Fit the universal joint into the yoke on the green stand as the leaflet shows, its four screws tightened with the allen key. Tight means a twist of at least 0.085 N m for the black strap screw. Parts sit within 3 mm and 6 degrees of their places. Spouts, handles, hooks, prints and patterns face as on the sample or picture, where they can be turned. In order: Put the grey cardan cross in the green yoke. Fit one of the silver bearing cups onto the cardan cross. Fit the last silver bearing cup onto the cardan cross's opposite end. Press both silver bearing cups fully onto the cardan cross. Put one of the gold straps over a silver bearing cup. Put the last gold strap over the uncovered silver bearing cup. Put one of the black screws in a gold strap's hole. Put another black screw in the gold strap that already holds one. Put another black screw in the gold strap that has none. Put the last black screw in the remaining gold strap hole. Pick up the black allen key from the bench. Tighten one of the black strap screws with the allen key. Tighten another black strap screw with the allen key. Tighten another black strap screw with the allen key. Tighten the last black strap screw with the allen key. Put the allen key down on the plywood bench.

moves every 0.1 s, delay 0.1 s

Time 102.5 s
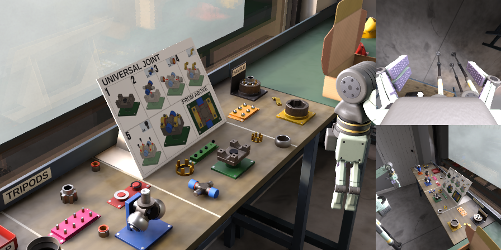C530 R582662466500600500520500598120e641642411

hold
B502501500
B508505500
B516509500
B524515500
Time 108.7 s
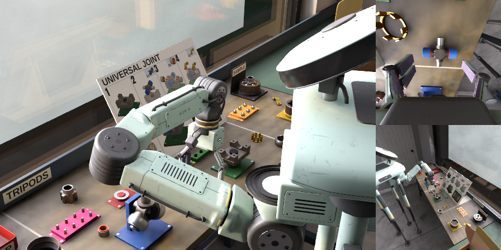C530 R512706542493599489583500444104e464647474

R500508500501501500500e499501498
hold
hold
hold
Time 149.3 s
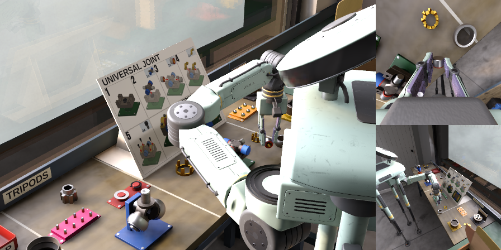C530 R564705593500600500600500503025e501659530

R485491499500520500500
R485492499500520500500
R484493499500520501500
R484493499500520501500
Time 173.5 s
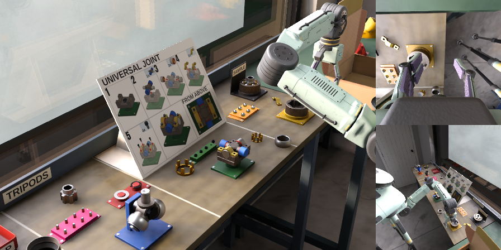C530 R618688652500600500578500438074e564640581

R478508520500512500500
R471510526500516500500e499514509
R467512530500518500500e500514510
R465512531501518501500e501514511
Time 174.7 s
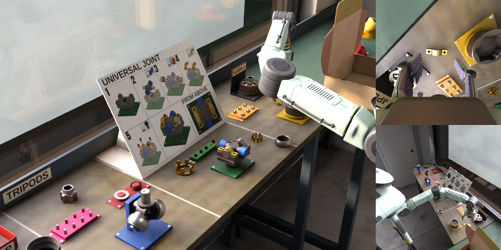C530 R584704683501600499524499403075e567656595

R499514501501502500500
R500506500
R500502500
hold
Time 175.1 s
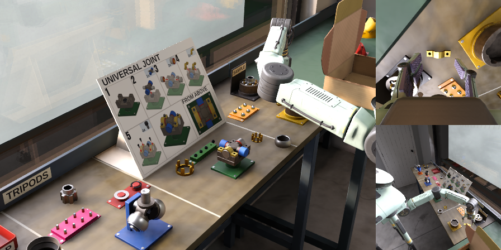C530 R583709683500600500521500402075e566660595

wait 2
R501504500
R501508500500501501500
R501513500
R500515500
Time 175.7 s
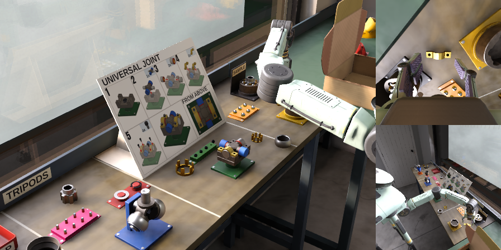C530 R583711683500600500521500402075e566661595

R500514500
R500509500
R500504500
hold
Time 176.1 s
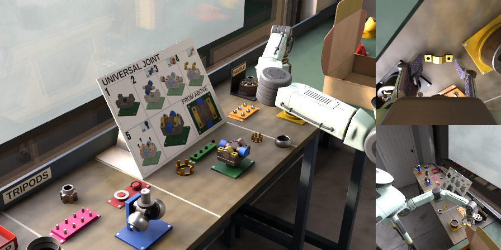C530 R583716683500600500521500402075e566663595

hold
R500500500500500500483
hold
hold
hold
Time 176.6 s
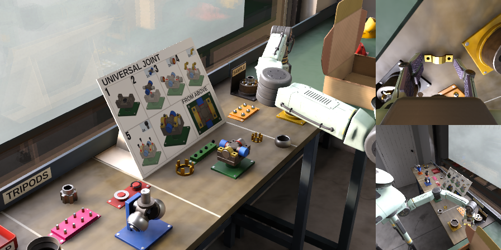C530 R583716683499600500521500402068e565664595

hold
hold
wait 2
R500493500
R500485499500499500500e502488500
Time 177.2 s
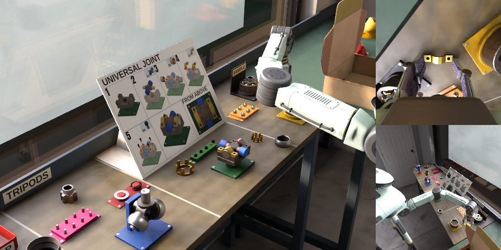C530 R583716683499600500521500402062e566664595

R498477495500493500500
R496475491500487500500
R495477488500483499500
R495480487500481499500
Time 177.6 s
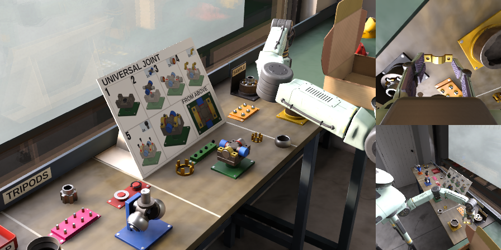C530 R583708681499600500530501404062e565659593

R494482486499479500500
R494484486499480500500e495488487
R494485486500480500500e495487487
R494485486500480500500e495488486
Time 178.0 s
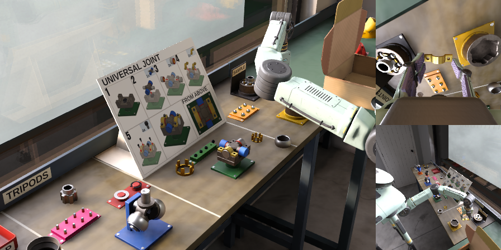C530 R580701676500600500555500416062e563654588

R494486485500480500500
R494486485500480500500
R494488485500480500500
R494489485499479499500
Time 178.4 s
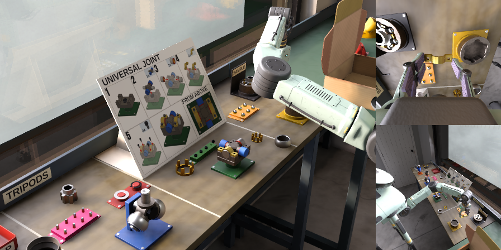C530 R578695670499600500576501435062e561650582

R494490484499479499500e496489485
R493491484500480500500
R492494483500480500500
R492497482500481500500
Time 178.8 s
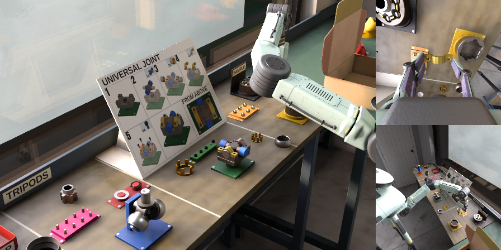C530 R575691663500600500592500460062e559646576

R492499480500480500500
R493500481500481500500
R495500488499488500500
hold
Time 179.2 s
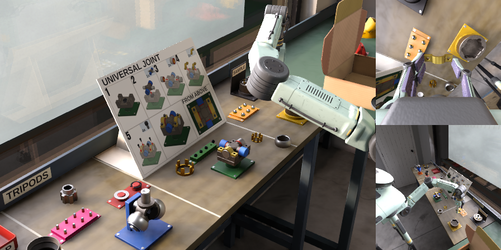C530 R572690655500600501599501487062e556645568

hold
R500500501500500500500
R499500499501499500500
R496500492501492500500e498495490
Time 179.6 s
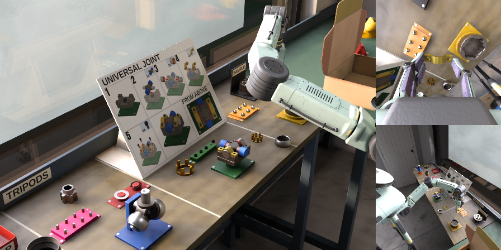C530 R572690655500600499600500491062e556645567

R494500485500485500500e497493482
R492499481500481500500e497493480
R492500480500480499500e497494479
R491500480500479499500
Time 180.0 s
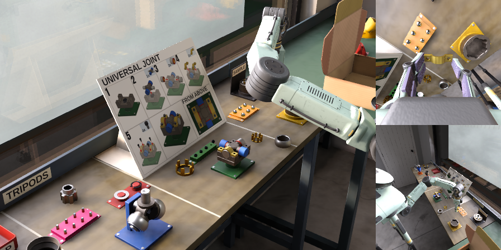C530 R570690650499600500600501508062e555643562

R492500480500480500500
R492500480500479500500
R492500480499480500500e494507483
R492500481499480500500e494509484
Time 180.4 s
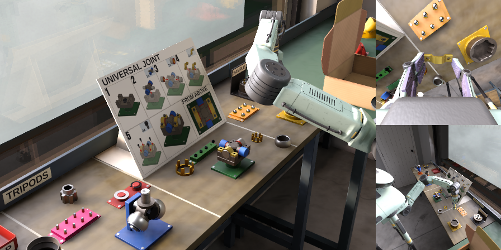C530 R566690641500600501593500537062e553641552

R491500481500480500500
R492499480500480500500
R492499480500480500500
R492500481500480500500
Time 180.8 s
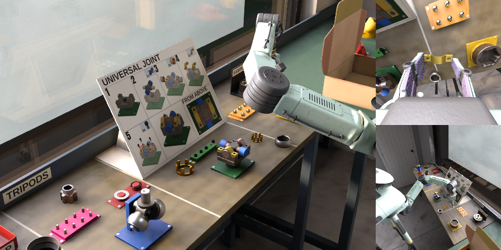C530 R563690633500600500578500562062e552642544

R492500481500480500500
R492500480500480500500
R492500480499480500500e498506482
R492500481499480499500e497508482
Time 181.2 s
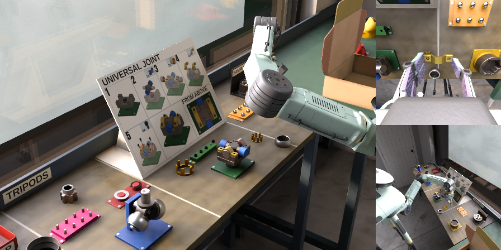C530 R560690625499600500557500582062e552641536

R492500481500480499500
R491500480500480500500
R492500480500481500500
R492500481500480500500
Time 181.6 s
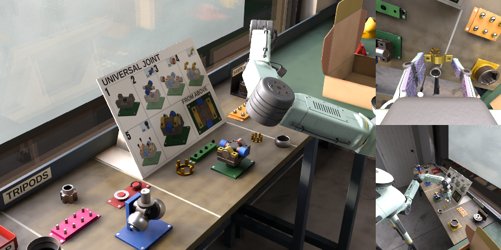C530 R556690617500600500532500595062e552642528

R492500481500480500500
R492499480499480500500e508492480
R492499480499480500500e505500480
R492500481500480500500e501509483
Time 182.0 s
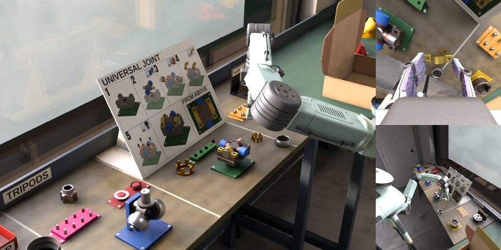C530 R553690609500600500504500600062e555640519

R491501481500480500500e501509482
R491500480500480500500
R492500480500480500500
R492500481500480500500
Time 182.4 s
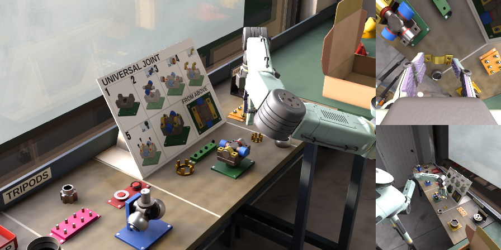C530 R550690601500600500475500597062e556643512

R492501481499480500500
R492500481499480500500
R492501481500480500500
R492502481500480500500e512494482
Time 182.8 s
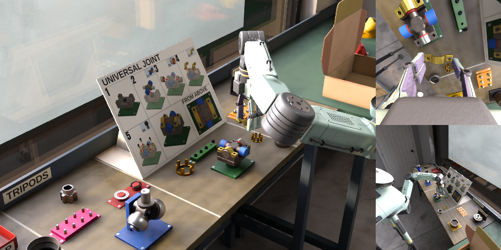C530 R546690593500600500448500586062e559641505

R492503482500481500500e507502485
R493506484500482500500e502512486
R495509487500484500500e500514488
R497511492499489500500
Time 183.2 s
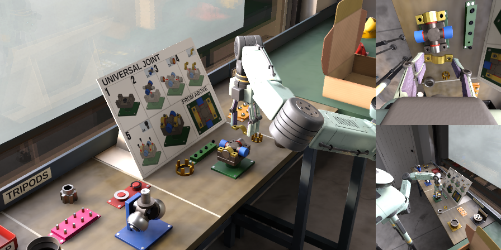C530 R543691586500600500427500568062e562643498

R499510497500494500500
R500507500500498500500
hold
hold
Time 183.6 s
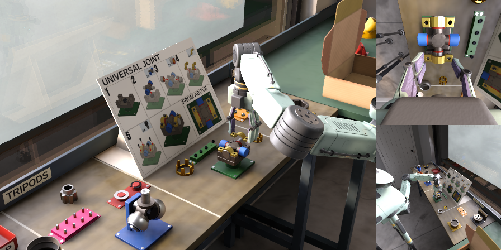C530 R543695583500600500420500560062e562645496

hold
hold
R500504500
R500509500
R500511500
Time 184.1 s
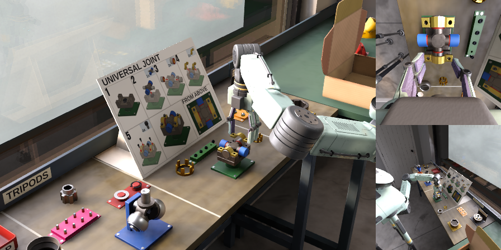C530 R543696583500600500420500560062e562645496

R500509500500500500510
R500506500
hold
hold
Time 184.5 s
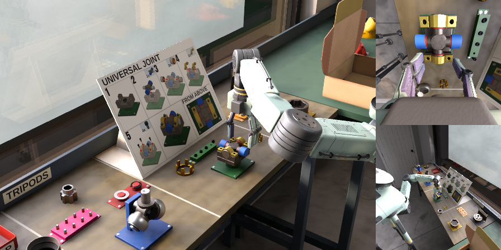C530 R543700583500600500420500560070e562647496

hold
hold
R500493500
R500484500
R499473502500503500500
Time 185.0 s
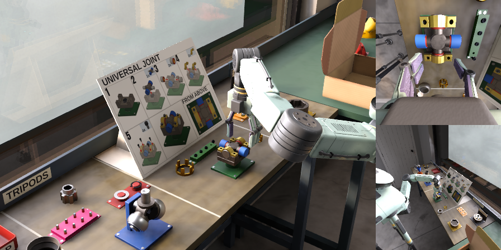C530 R543698583500600500420500560072e562647496

R497468504500507500500
R493475507500513500500e498491510
R491487509500517500460
R489495510500520500460
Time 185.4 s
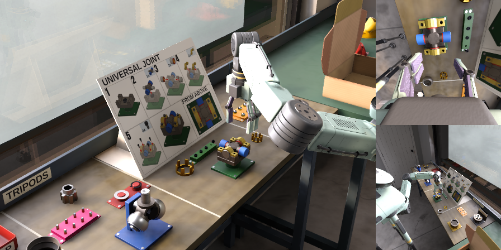C530 R541687585500600500429500570072e562643498

R489498511500520500460
R489500511500520500460
R489501511500520501460
R489502511500520501467
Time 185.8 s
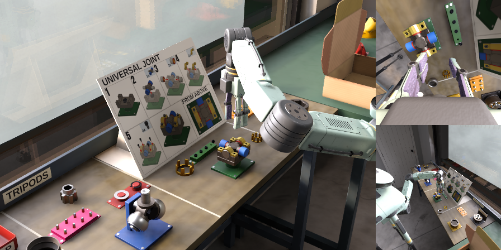C530 R536686590500600500451500587045e558646504

R489503511500520500500
R490504511500520500500e494505512
R490504511500520500500
R489504510500519501500
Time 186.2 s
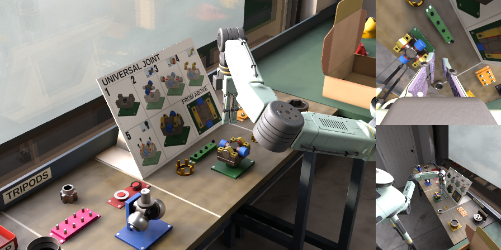C530 R532688594500600500478500598017e555649509

R489505511500520501500
R490506510500520500500
R490506511500520500500e497499510
R490507510500519500500e500491508
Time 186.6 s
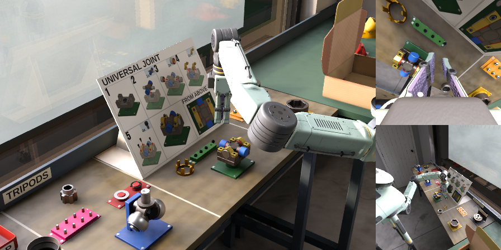C530 R527690599500600500506500600017e552652514

R490507510500520501500e499495509
R491509509500520500500e496506510
R491512509500519500500e495510509
R491517509500519500500e495512508
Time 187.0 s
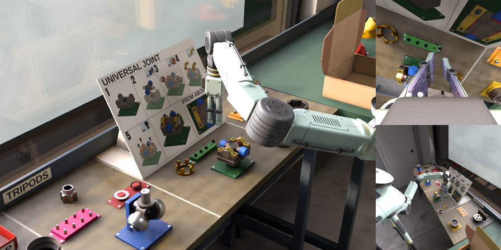C530 R523693603500600500534500594017e551651518

R493522507500519500500e495514506
R496528504500515500500e496516501
R499529502500511501500e497516497
R500524500500507501500e498514496
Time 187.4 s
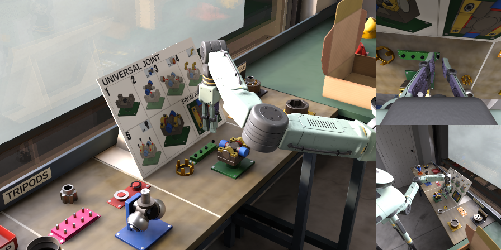C530 R521703605500600499555500583017e549657521

R500515500501505500500e499508497
R500507500
hold
R500500500
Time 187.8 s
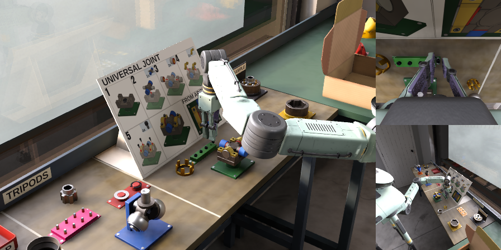C530 R521709605500600500560500580017e548660520

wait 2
R500504500
R500507500
R500509500
R500507500
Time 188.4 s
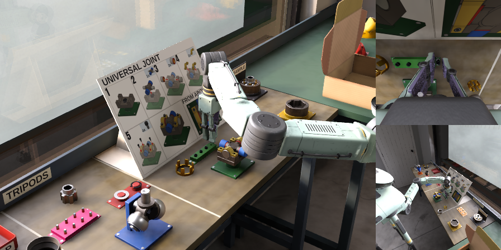C530 R521710605500600500560500580017e548661520

hold
R500501500
hold
R500500500500500500491
hold
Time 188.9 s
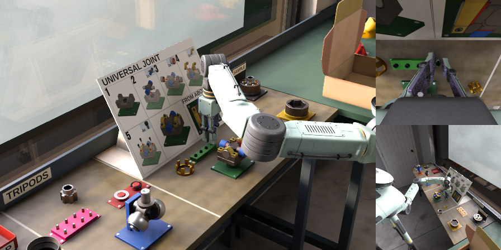C530 R521712605500600500560500580017e548662519

hold
hold
hold
hold
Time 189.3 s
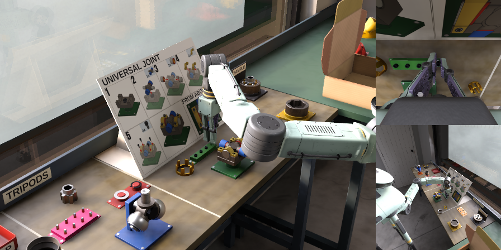C530 R521712605500600500560500580008e548662519

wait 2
R500494500
R500485499
R502471497500502500500
R506462493500504500500e505480496
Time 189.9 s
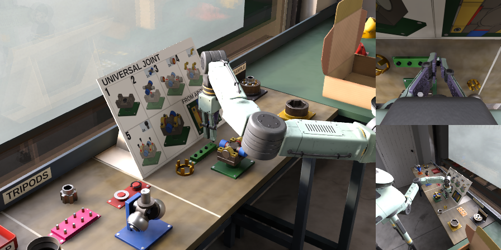C530 R521708605500600500560500580008e548661520

R514459482500508500500
R521462472500511500500e514474473
R526471466499512500500e519473465
R527480465499512500500e519481465
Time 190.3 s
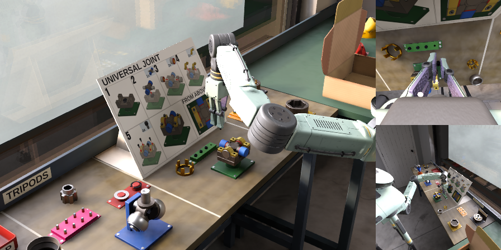C530 R527692597499600501569500572008e552653514

R522496472499510499500e513497471
R514510481500507499500
R507516491500504499500
R503514497
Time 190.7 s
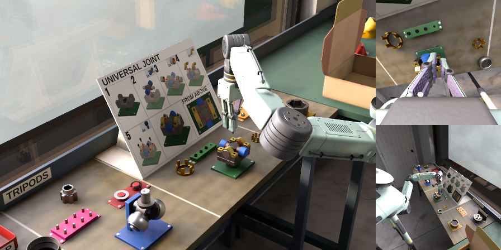C530 R535691587499600500578500563008e558649502

hold
hold
hold
R500500500500501500500
hold
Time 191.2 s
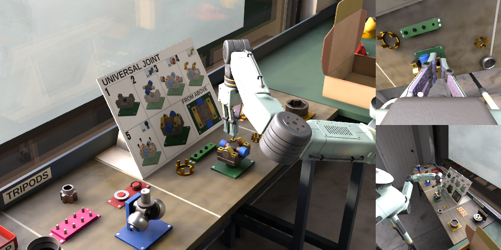C530 R536694586500600500578500562008e557651501

hold
R499504500
R499507500
R499509500
